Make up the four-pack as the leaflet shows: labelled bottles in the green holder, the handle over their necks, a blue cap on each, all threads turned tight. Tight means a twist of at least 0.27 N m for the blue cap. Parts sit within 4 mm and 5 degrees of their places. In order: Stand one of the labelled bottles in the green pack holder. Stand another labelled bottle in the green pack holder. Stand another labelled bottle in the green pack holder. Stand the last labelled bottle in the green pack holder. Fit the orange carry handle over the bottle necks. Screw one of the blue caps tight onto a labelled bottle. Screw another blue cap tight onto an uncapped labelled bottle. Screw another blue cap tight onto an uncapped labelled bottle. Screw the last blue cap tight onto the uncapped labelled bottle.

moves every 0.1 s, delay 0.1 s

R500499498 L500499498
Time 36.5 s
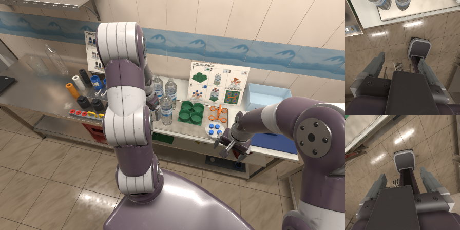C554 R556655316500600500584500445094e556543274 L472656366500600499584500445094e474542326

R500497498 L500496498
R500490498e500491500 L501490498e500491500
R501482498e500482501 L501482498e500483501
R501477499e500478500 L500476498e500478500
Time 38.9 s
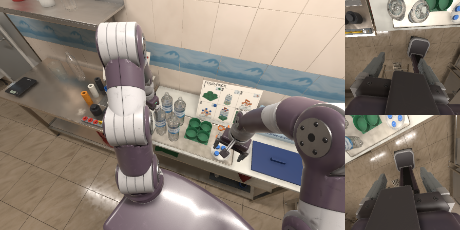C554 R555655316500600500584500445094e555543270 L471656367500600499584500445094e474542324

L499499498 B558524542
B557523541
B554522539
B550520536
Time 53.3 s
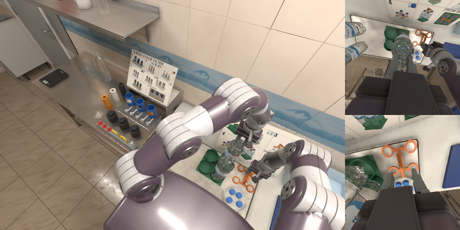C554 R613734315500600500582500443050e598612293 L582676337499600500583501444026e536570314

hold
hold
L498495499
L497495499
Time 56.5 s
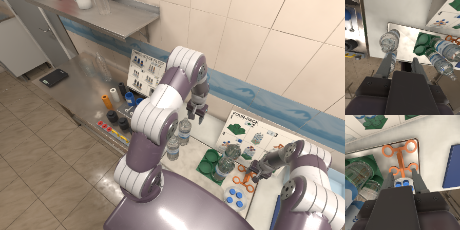C554 R614734315500600500582500443050e599612293 L527676373501600499583499444056e506562337

L481499512
hold
L499499499501500501500
hold
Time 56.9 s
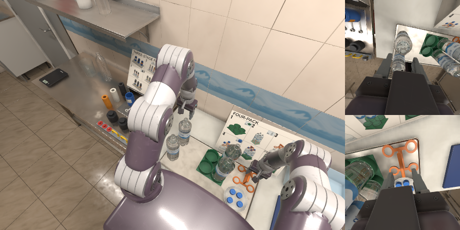C554 R614734315500600500582500443050e599612293 L518676379501600500583499444056e501563340

L500501498
L500508499
L501515499
L501521499
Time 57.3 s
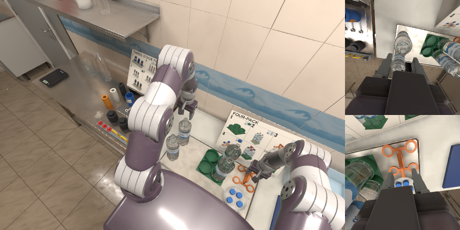C554 R614734315500600500582500443050e599612293 L518679379500600500583500444056e501566342

L501524499
L500520498
L500513498
L500506498
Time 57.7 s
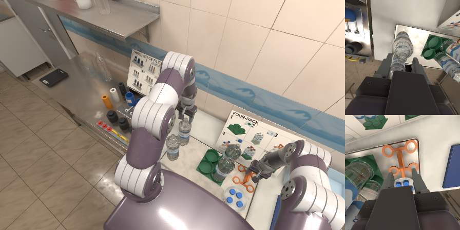C554 R614734315500600500582500443050e599612293 L518688379500600500583500444056e503572345

hold
hold
L499499499500500500460
L499499499500500500460
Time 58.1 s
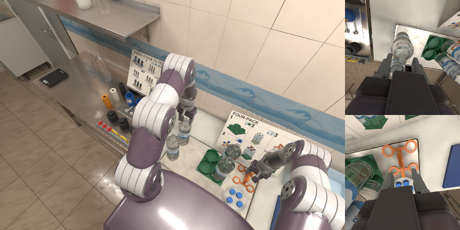C554 R614734315500600500582500443050e599612293 L518690379500600500583500444056e503573345

L500499499500500500460
L500499499500500500474
L500498499
L500492499
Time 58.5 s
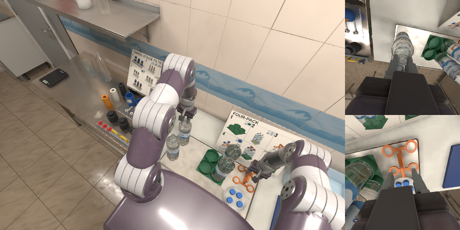C554 R614734315500600500582500443050e599612293 L518690379500600500583500444026e503573345

L500484499
L500472499
L502462497
L514465489
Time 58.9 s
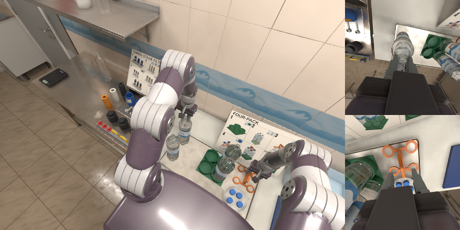C554 R614734315500600500582500443050e599611292 L518680378500600499583500444026e502565340

L527475481
L537486476
L542493474
L542496473
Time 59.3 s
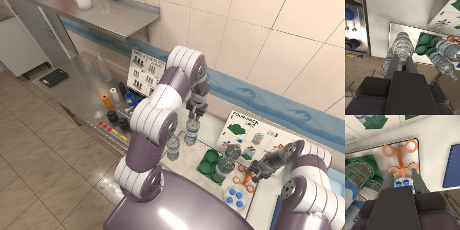C554 R614734315500600500582500443050e599612292 L533675369499600500583500444026e510562334

L541496473
L540496472
L539496472
L537496475
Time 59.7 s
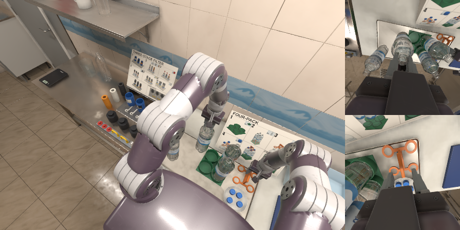C554 R614734315500600500582500443050e599612292 L551675357499600500583501444026e520563326

L533496479
L526496483
L518496487
L509495493
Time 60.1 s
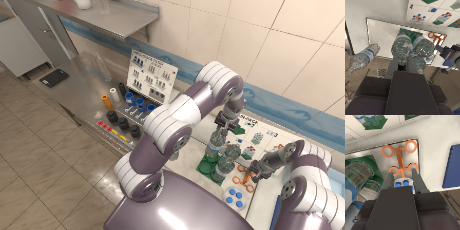C554 R613734315500600500582500443050e598612293 L562676350499600500583501444026e525565322

hold
hold
hold
L500504499500500499500
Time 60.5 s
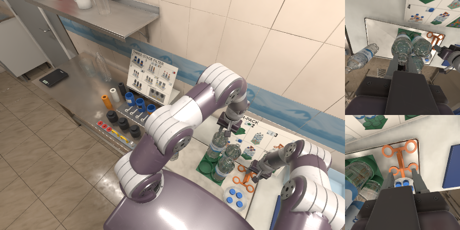C554 R614734315500600500582500443050e599612292 L563675349499600500583501444026e527565321

L500512500
L499518499
L499519499
L499517498
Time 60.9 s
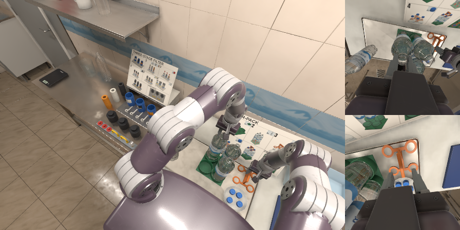C554 R613734315500600500582500443050e599612292 L563685349500600500583500444026e529571323

L499515499500500500529
L498507499
L497501498
hold
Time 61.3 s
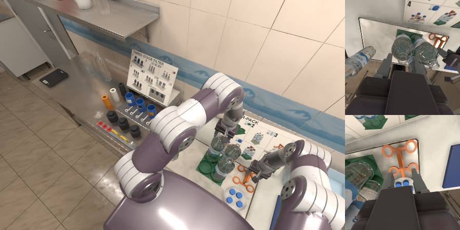C554 R614734315500600500582500443050e599612293 L564689350500600500583500444055e531575324

L499498499
L499488500
L496477500
L484470499
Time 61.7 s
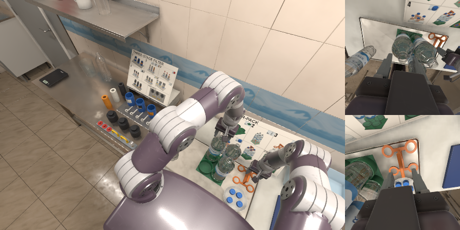C554 R614734315500600500582500443050e599612293 L564685350500600500583500444055e530573324

L469469499
L454481501
L444495502
L440500502
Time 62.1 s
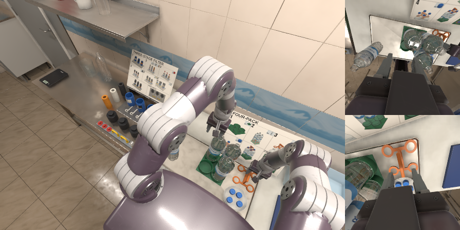C554 R614734315500600500582500443050e599612293 L546676350501600500583499444055e518559324

L440501502
L440501502
L439500501
L440500500
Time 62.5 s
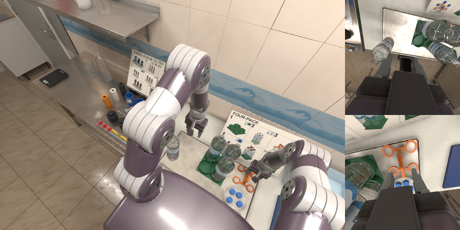C554 R614734315500600500582500443050e599612293 L523676351501600500583499444055e508556326

L444501501
L453501501501500502500
L465501500
L481500499
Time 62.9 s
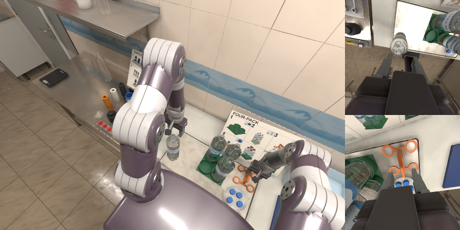C554 R614734315500600500582500443050e600612293 L502676352501600500583499444055e494553330

hold
hold
hold
hold
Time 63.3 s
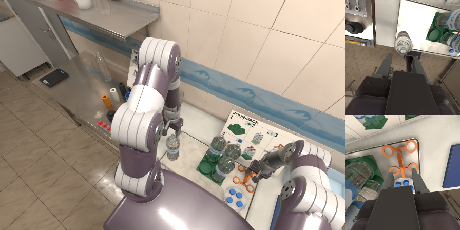C554 R614734315500600500582500443050e599612293 L499676352500600500583500444055e491553330

hold
hold
hold
hold
L501507499
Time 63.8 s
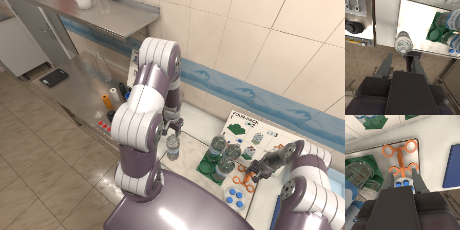C554 R614734315500600500582500443050e599612293 L499677352500600500583500444055e492553330

L502516499
L502522500
L502524500
L501519499
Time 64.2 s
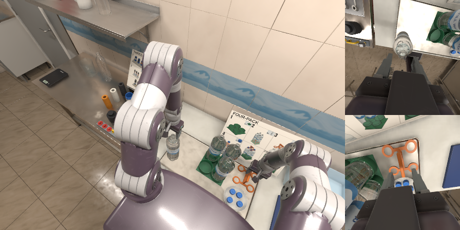C554 R614734315500600500582500443050e599612293 L500684352500600500583500444055e494561336

L499513498
L499506499
hold
hold
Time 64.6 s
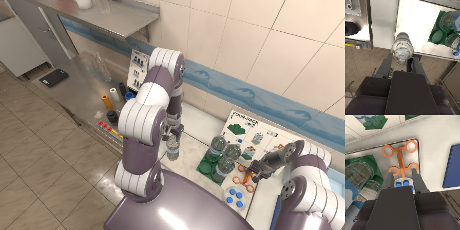C554 R614734315500600500582500443050e599612293 L500690352500600500583500444055e495564338

L499499498500500500460
L500499499500500500460
L500499499500500500460
L499499499500500500475
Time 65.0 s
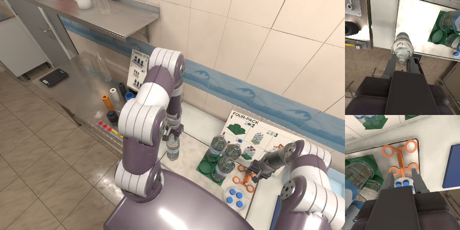C554 R614734315500600500582500443050e599612293 L500690352500600500583500444026e495564338

L499498499
L500493499
L500485499
L501472499
